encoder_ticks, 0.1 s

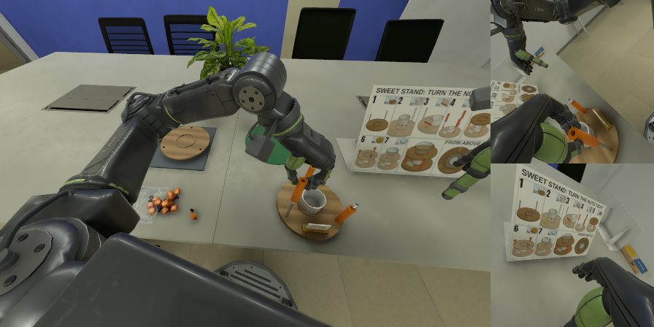R joints 76 63 -46 125 -117 115 -106, 425 -320 229, 0 0 -100, 86 -50 -1, 96, tips 15 -12 123, 21 106 124, 4 106 125, -13 107 122, -28 104 102. L joints 83 28 -62 123 91 -76 11, 323 -24 207, 1 -3 -100, -11 99 -3, 12, tips 15 -32 124, 23 -60 126, 6 -57 126, -10 -42 56, -22 -42 51. Torso joints 296. Base. Head 20 50. Camera 94 25 509, 60 22 -77, 34 -94 0
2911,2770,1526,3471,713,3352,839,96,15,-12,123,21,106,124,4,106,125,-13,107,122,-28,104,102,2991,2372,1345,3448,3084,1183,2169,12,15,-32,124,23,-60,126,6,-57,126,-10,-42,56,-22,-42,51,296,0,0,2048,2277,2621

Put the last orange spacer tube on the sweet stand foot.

2911,2770,1526,3471,713,3352,839,96,15,-12,123,21,106,124,4,106,125,-13,107,122,-28,104,102,2984,2374,1341,3452,3075,1187,2168,0,16,-49,119,22,-51,123,5,-49,121,-11,-43,56,-21,-41,51,296,0,0,2048,2277,2621
